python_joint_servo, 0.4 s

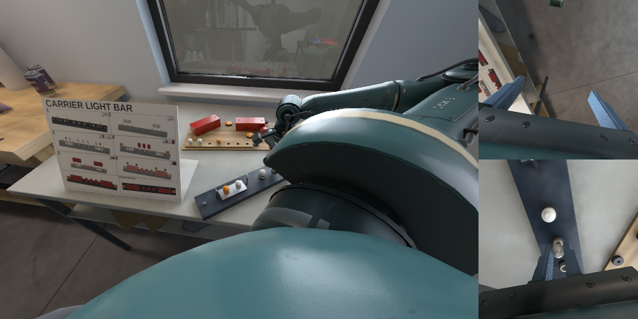R joints 71 116 -89 134 -96 72 -48, 214 -443 59, 0 0 -100, 92 -39 0, 19. L joints 124 42 -108 88 114 -96 44, 482 231 285, 0 0 -100, 0 100 0, 110. Torso joints 346. Base. Head -52 46. Camera 79 -63 475, 43 -55 -72, -78 -62 0
right.servo_j([1.236, 2.027, -1.558, 2.340, -1.669, 1.261, -0.843])
right.gripper.move(0.019)
left.servo_j([2.161, 0.737, -1.882, 1.543, 1.996, -1.684, 0.762])
left.gripper.move(0.110)
torso.move(0.346)
base.move(0.000, 0.000, 0.000)
head.move(-0.899, 0.800)

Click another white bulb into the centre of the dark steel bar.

right.servo_j([1.227, 2.020, -1.573, 2.336, -1.684, 1.242, -0.838])
right.gripper.move(0.011)
